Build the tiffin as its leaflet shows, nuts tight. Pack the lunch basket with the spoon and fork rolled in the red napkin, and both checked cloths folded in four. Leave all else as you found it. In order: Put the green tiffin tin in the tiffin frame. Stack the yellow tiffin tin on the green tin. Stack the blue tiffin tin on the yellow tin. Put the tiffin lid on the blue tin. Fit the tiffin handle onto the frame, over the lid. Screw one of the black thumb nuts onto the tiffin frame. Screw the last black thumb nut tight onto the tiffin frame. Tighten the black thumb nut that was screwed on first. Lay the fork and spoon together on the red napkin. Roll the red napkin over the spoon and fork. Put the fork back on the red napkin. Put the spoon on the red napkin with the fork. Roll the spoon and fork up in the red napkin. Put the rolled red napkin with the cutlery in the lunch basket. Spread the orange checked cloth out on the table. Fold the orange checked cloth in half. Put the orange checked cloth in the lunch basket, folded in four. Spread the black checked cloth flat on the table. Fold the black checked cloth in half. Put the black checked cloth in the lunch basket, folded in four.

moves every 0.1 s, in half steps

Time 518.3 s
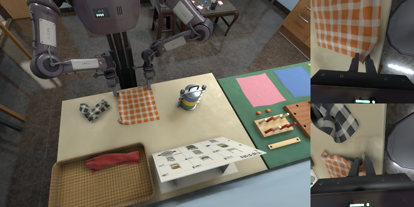C560 R434712383511588454480547586016e392612352 L490711398502588453480547586016e558614414

R488498521 L498498523e497512513
R487498520 L498500523e496512511
R489496519500500500504 L497496521500500500504e500510513
R493478517 L497476517e504504518
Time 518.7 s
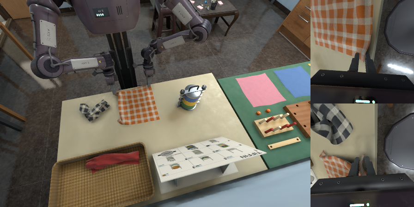C560 R432711387511588454480547586016e390615354 L490711403502588453480547586016e557616417

R495456513 L497456513e511500522
R496448511 L495448509e510498524
R497450508499500498512 L494450505499502498510e512498525
R502464504504506498500 L495464494505508497500e524478526
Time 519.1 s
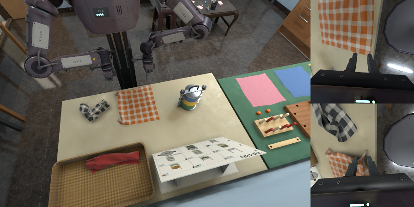C560 R431701390511588455480547586030e373621362 L489701405502588453480547586030e559616422

R507482501511512499500 L496480478510512497500e538458532
R508488498513516498500 L494486470513514498500e537454544
R511488499511514499500 L493488472513514498500e532462547
R507490501509512500500e457524561 L494488478510514497500
